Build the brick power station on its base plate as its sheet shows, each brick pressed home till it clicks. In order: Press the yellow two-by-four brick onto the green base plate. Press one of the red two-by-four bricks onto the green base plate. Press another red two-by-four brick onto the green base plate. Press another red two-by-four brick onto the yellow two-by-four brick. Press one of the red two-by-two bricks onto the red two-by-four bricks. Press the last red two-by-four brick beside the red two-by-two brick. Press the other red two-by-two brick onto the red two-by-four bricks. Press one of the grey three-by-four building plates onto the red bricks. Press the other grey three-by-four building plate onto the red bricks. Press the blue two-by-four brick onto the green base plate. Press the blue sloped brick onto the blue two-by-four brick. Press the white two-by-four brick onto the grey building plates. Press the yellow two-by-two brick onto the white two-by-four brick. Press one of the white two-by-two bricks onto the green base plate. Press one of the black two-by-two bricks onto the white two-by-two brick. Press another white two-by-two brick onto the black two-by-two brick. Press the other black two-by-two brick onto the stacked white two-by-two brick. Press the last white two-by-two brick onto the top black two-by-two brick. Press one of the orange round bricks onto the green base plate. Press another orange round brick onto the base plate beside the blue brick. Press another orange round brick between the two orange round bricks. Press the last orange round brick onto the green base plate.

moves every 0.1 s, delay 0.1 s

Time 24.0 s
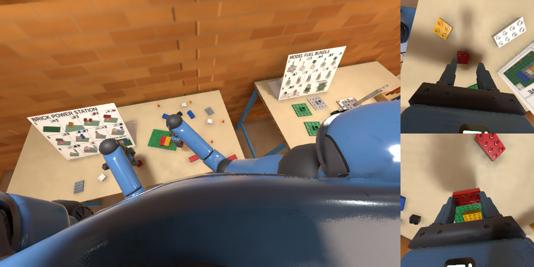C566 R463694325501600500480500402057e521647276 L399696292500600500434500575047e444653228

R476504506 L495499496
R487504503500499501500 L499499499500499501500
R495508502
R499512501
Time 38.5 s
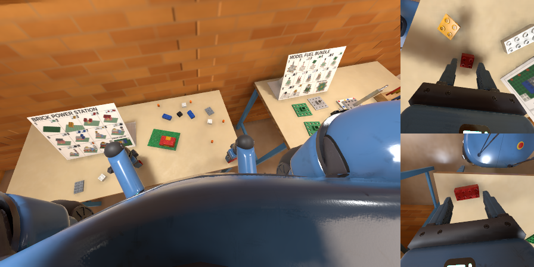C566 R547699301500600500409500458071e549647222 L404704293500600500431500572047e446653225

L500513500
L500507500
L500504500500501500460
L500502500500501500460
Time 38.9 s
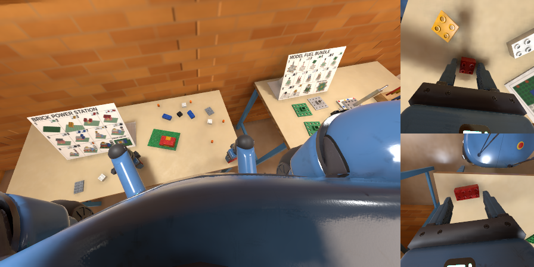C566 R547699301500600500409500458071e549647222 L404708293500600500431500572047e446653225

L499500500500500500460
R500500500 L500499500500500500460
hold
hold
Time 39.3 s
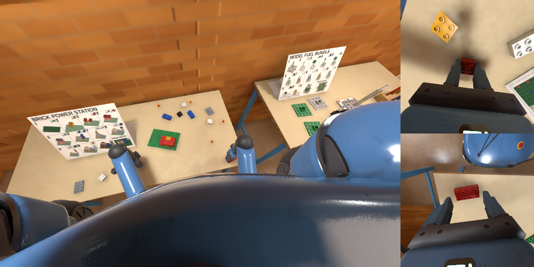C566 R547699301500600500409500458071e549647222 L404708293500600500431500572031e446653225

L500499500
L500492500
L500485501
L505481505500504500500
L512480512500510500500
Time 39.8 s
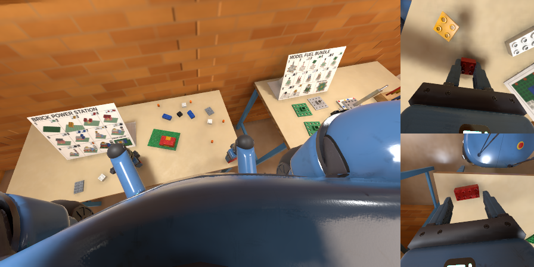C566 R547699301500600500409500458071e549647222 L404705293500600500431500572031e446653225

L522482524500519500500
L530485533500526500500
L533487536500529499500
L534490536500529499500
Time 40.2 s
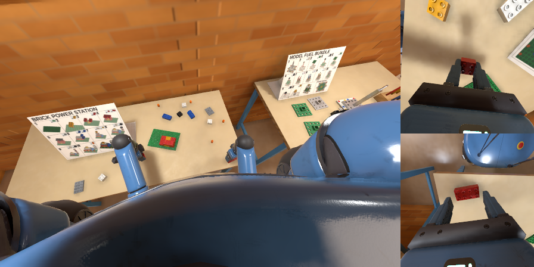C566 R547699301500600500409500458071e549647222 L413697303499600500453500588031e443653230

L534494537500529499500
L534496536500528499500
L529498530500524500500
L522499524501519500500
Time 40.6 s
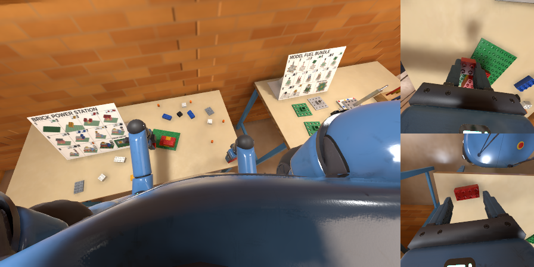C566 R547699301500600500409500458071e549647222 L428694319500600499495501600031e441653242

L514500516501513499500
L508502508500507499500
L503508503500503500500
L500513501
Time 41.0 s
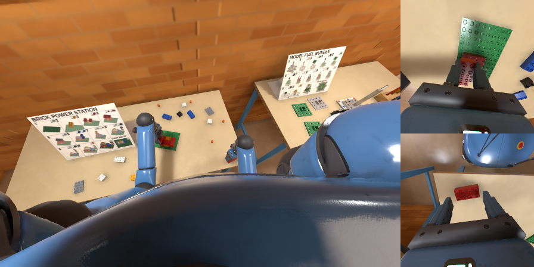C566 R547699301500600500409500458071e549647221 L435694326500600500516500599031e441652248

L500512500
L500509500
L500506499
L500503499
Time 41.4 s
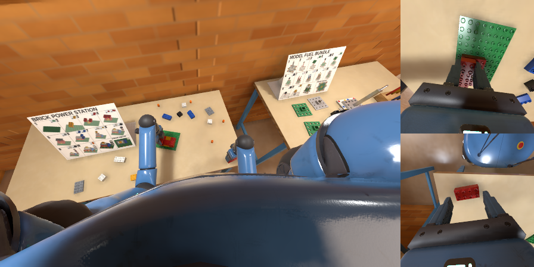C566 R547699301500600500409500458071e549647222 L435699327500600500517500599031e441652248

L500501500
L500501500
hold
hold
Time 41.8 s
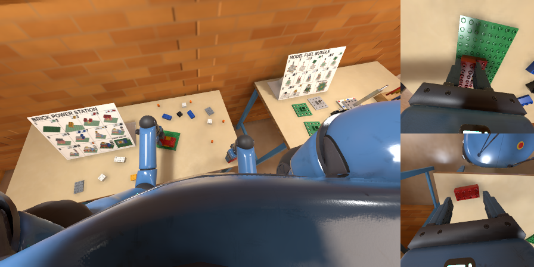C566 R547699301500600500409500458071e549647222 L435700326500600500517500599031e442652248

hold
L502500500
L503501500
hold
L501501499
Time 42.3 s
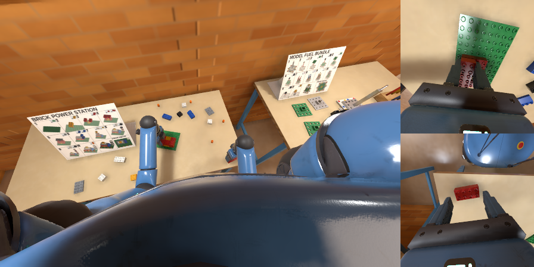C566 R547699301500600500409500458071e549647222 L436701326500600500517500599031e442652247

hold
L500501500
L500502501
L500502501
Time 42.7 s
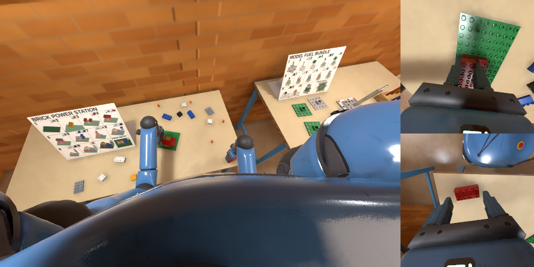C566 R547699301500600500409500458071e549647222 L436701326500600500517500599031e442652247

L500504500
L500507500
L500509500
L500509500
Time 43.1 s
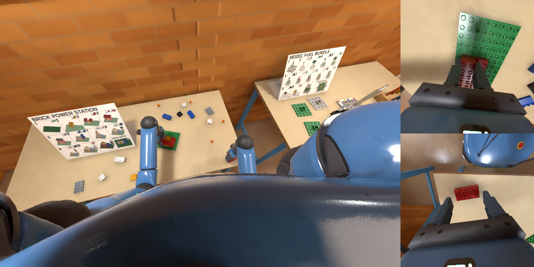C566 R547699302500600500409500458071e549647222 L436702327500600500517500599031e441652248

hold
hold
hold
R500506501 L500504500
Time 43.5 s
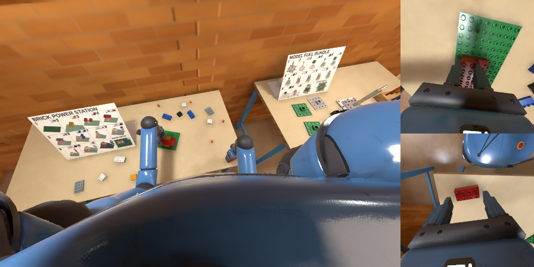C566 R547699302500600500409500458071e548647222 L436702327500600500517500599031e441652248

R500512501 L500501500
R500513501 L500500500
R500510500
R500506499
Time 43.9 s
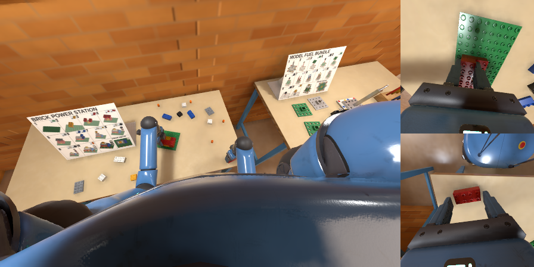C566 R547704301500600500409500458071e549647221 L436702326500600500517500599031e442652247

R500504499500500500460 L500500499500500500510
R500502500500500500460
R500500501500500500460 L500500500
hold
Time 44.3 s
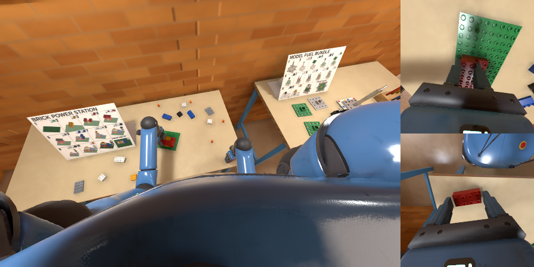C566 R547705301500600500409500458070e549647221 L436702326500600500517500599036e442652247

R500500500500500500460
R500500500500500500490
R500498499500500500490 L500498500
R500492500500500500490 L500491500
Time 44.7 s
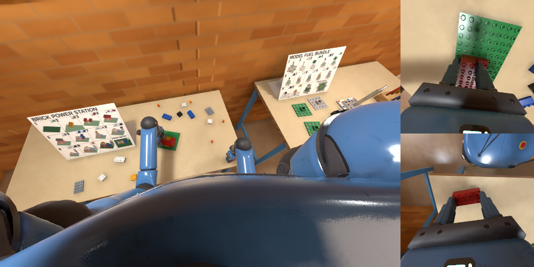C566 R547705301500600500409500458057e549647221 L436702326500600500517500599041e442652247

R499486500 L500485500
R491482503500502500500 L500486500
R479481507500504500500 L500489498
R462483512500506500500 L498493491
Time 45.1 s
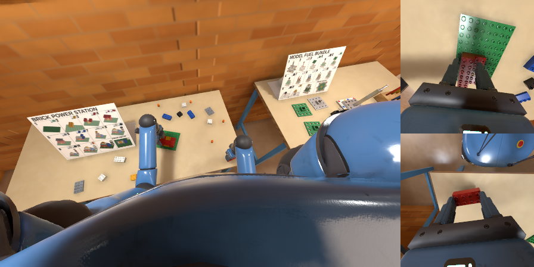C566 R542697303500600500408500460057e552648224 L436696326500600500517500599041e442652248

R449487517499508500500 L494496481
R442489519499509501500 L489495466
R441490519500510501500 L485494452
R441491518500510501500 L484495445
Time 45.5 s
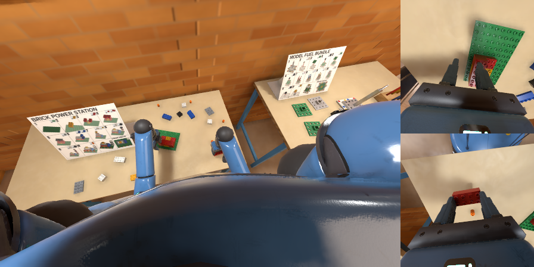C566 R522693309501600500404501471057e556651236 L432694315500600500517500599041e442653240

R440491518500509501500 L484498444
R441492519500509501500 L484503445
R441493520500510501500 L484506447
R441495520500510501500 L486506455
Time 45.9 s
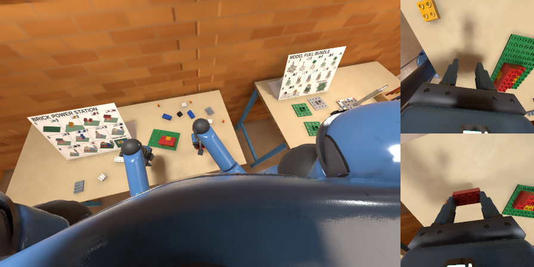C566 R496689317501600500401501485057e547653257 L425694291500600500517500599041e446652218

R441496520500510501500 L489506464
R441499520500510501500 L493505477
R441502519500510501500 L496503487
R441504519500509501500
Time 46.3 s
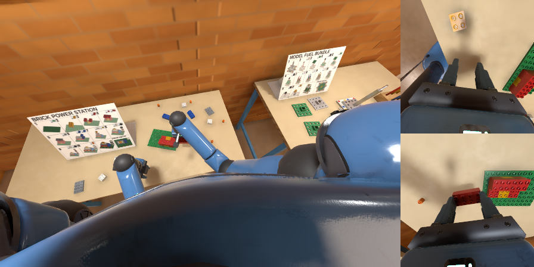C566 R466688326501600500400501503057e525648275 L421696276500600500517500599041e455649205

R443505519500509501500
R451504517500508501500 L500500500
R461503513501507501500
R475502509
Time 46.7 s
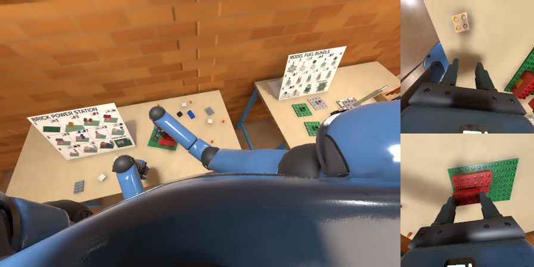C566 R447690333501600499401501514057e511640283 L421696276500600500517500599041e456649204

R487502505500502501500
R495507503
R499512502
R500512501
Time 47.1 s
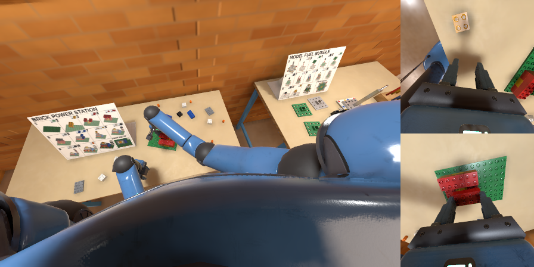C566 R441693335500600500401500517057e505636287 L421696276500600500517500599041e455649205

R500509500
R500506500
R501504499
hold
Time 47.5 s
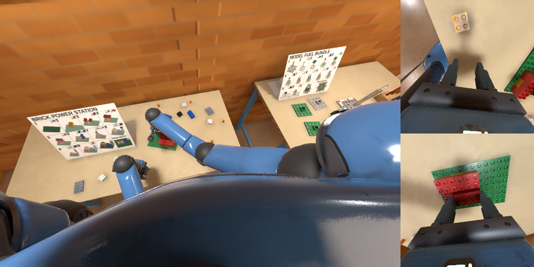C566 R441697335500600500401500517057e505636287 L421696276500600500517500599041e455649205

R500500500
hold
hold
R500500500
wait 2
R500500498
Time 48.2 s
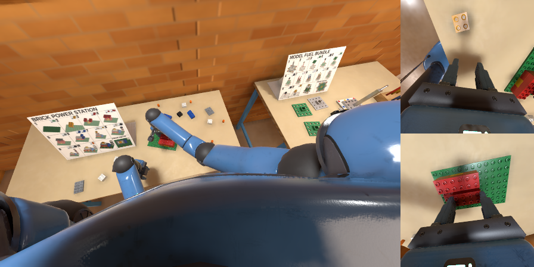C566 R441697335500600500401500517057e505636287 L421696276500600500517500599041e455649205

R499500496
hold
R500501499
hold
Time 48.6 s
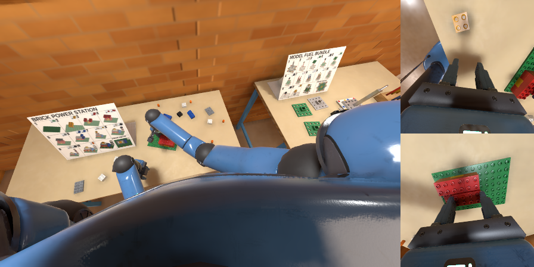C566 R441697334500600500401500517057e505636286 L421696276500600500517500599041e455649205

R500502500
hold
R499501500
R499505500
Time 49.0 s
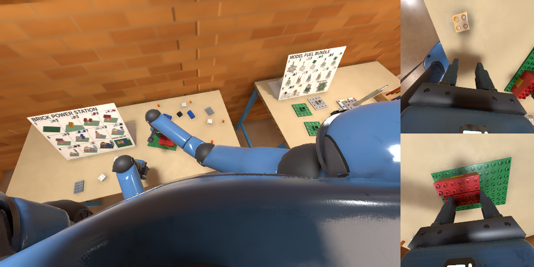C566 R441698334500600500401500517057e505636286 L421696276500600500517500599041e455649205

R500509500
R501512500
R501515500
hold
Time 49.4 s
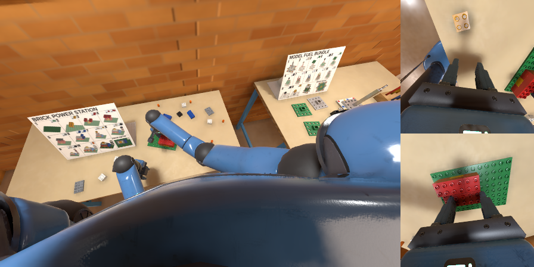C566 R440699335500600500401500517057e504636287 L421696276500600500517500599041e455649205

R501513500
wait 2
R501506500
R501501500500500500510
R500500500
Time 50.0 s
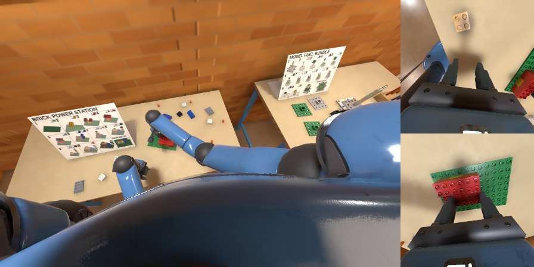C566 R441698334500600500401500517057e505636287 L421696276500600500517500599041e455649205

hold
R501500499
R501499499
R500494500
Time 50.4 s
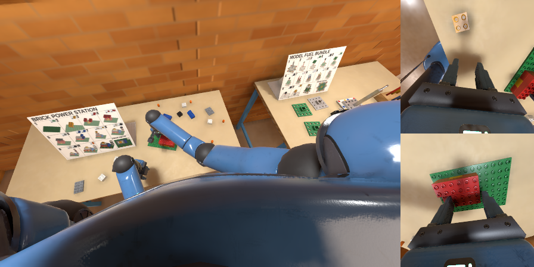C566 R441698334500600500401500517067e505636286 L421696276500600500517500599041e455649205

R501490500 L500500501500499500500
R508491501 L500500503500495500500
R518495503 L500499506500488500500
R534495506 L500498511500478500500
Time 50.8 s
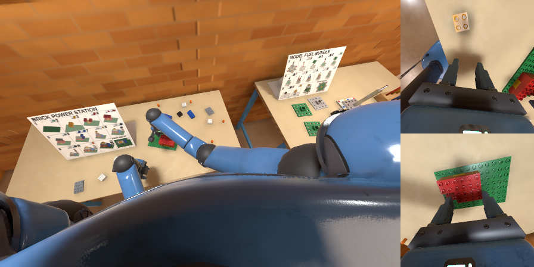C566 R445695334500600500401500517067e508638285 L421696277500600500508500600041e455649206

R546494509 L501497516500470500500
R551496510 L501496519500467500500
R552499510 L500496519500466500500
R551502509 L500497518500466500500
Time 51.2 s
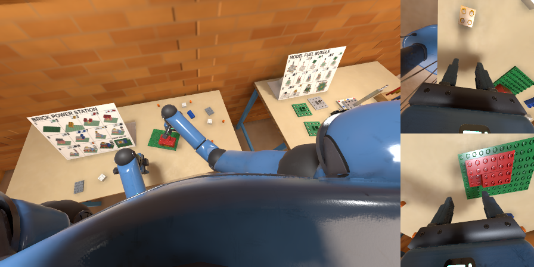C566 R463693338499600500401499517067e518644283 L421695284500600500466500594041e451651210

R550505508 L500497518500466500500
R543506507 L500497518500466500500
R533506506 L500497518500467500500
R522505504 L500498518500467500500
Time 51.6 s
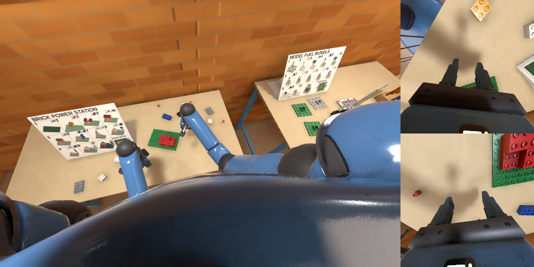C566 R485695342499600500401499517067e531649278 L421693293500600500420500560041e446653220

R512503502 L500498518501466500500
R505501502 L500499518501466500500
L500499518500466499500
L500499518500466499500
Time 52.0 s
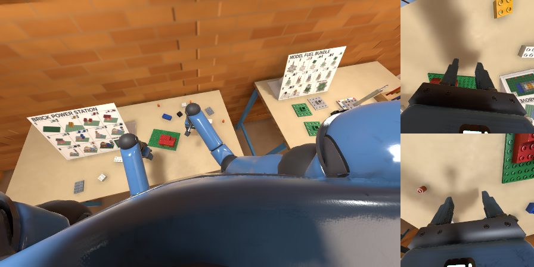C566 R488696343500600500401500517067e533649277 L421693300500600500402500518041e445653225

L500499518500466500500
L500499518500466500500
L500499518500466500500
L500500518500466500500
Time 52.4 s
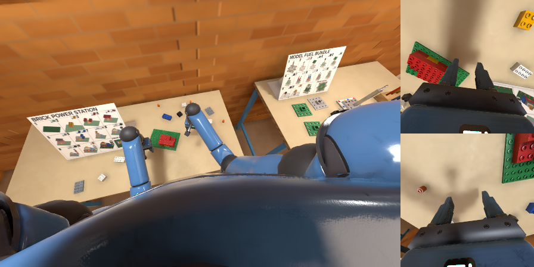C566 R488696343500600500401500517067e533649277 L421693308500600500406500466041e442653233

L500500518501466500500
L500500518501467500500
L501501519500466500500
L501501519500466500500
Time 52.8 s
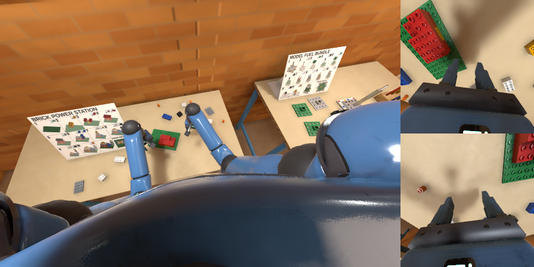C566 R488696343500600500401500517067e533649277 L421693318500600500440500420041e440652242

L500501518500466500500
L500502518501466500500
L500502518501467500500
L500502518500467500500
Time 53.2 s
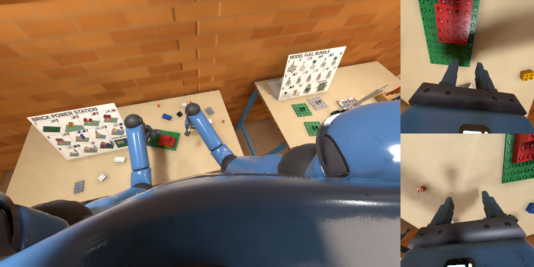C566 R488696343500600500401500517067e533649277 L421694325500600500482500402041e439652248

L500502518500466500500
L500502518500466500500
L500502517500467500500
L500502515501471500500
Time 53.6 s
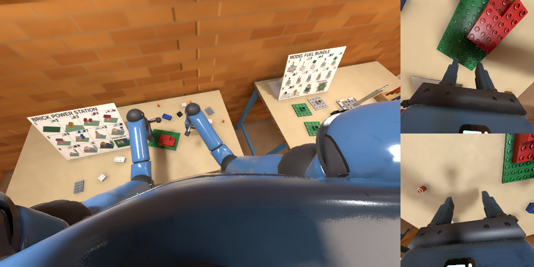C566 R488696343500600500401500517067e533649277 L421695334500600499539499408041e437649257

L500502512501478500500
L500501508500486500500
L501500504500492500500
hold
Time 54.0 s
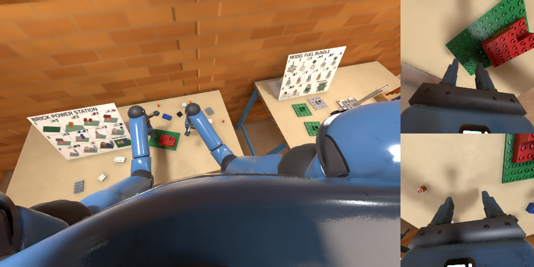C566 R488696343500600500401500517067e533649277 L421696338500600500560500420041e437648260

hold
hold
B500502498
B500509493
B500519485
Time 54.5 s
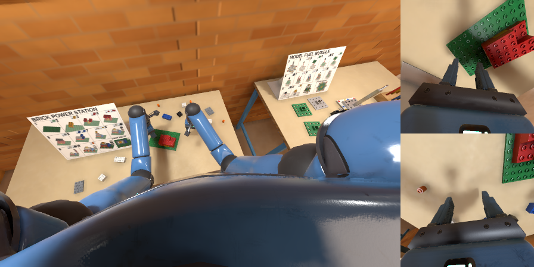C566 R488696343500600500401500517067e532649277 L421696338500600500561500420041e437648260

B501528477
B502537470
B502545464
B502550459
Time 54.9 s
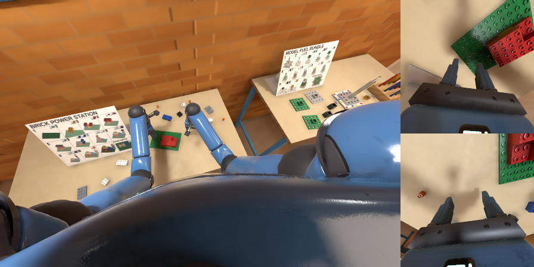C566 R488696343500600500401500517067e532649277 L421696338500600500560500420041e436648260

L499500500 B502554455
B503557453
B503557453
B503556453
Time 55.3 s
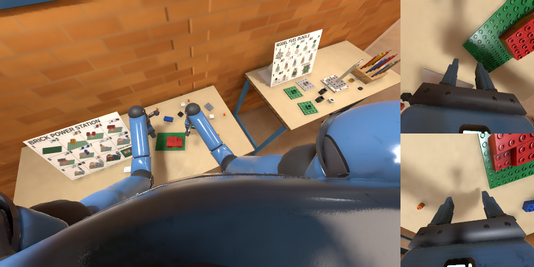C566 R488696343500600500401500517067e530649276 L421696338500600500560500420041e434648261

B502554455
B502550459
B502544464
B501536470
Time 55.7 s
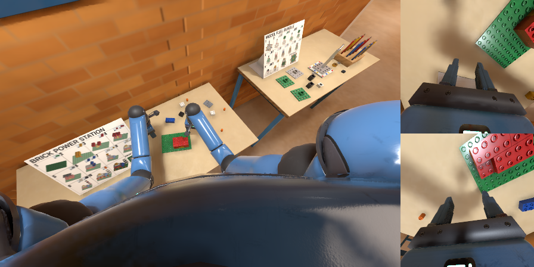C566 R488696343500600500401500517067e533649277 L421696338500600500560500420041e437648261

R501500500 B500527477
B500519484
B500509493
hold
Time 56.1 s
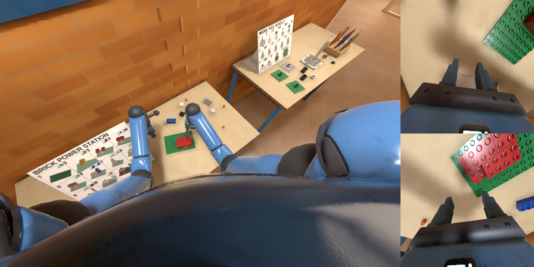C566 R488696343500600500401500517067e533649277 L421696338500600500560500420041e437648261

hold
hold
hold
hold
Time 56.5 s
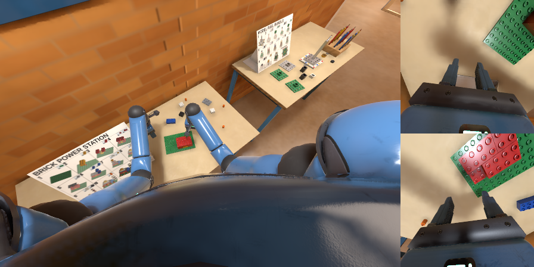C566 R488696342500600500401500517067e532649277 L421696338500600500560500420041e436648260

R505499502 L499503500
R513498504 L500506500
R520499505 L500507501497500504500
R522500506 L499507501493500509500
